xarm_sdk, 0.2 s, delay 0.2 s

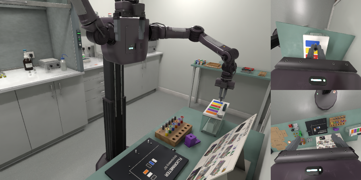R 391 -266 587, 0 0 -100, 0 100 0, 110. L 565 406 184, 0 0 -100, 98 17 0, 12. Base. Camera 904 -712 639, -68 63 -38, 68 74 2
right.set_servo_cartesian([391.4, -265.7, 586.8, 179.9, 0.0, -180.0])
right.set_gripper_position(850)
left.set_servo_cartesian([564.7, 405.6, 184.1, -179.9, -0.1, 99.9])
left.set_gripper_position(91)
base.move(0.0, 0.0, 0.0)

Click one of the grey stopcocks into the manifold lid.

right.set_servo_cartesian([391.5, -265.9, 586.7, 179.9, 0.0, -180.0])
left.set_servo_cartesian([564.3, 405.5, 168.4, -179.9, -0.1, 99.9])
left.set_gripper_position(49)
base.move(0.1, 0.0, 0.0)
